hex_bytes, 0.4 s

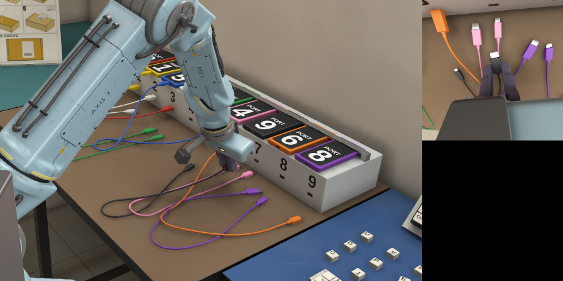R 67 629 1081, 23 94 26, 74 0 -68, 14. Base. Camera 679, 3 47 88, 100 -6 0

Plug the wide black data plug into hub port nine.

83BC9F8667A67FF901FFF800800800
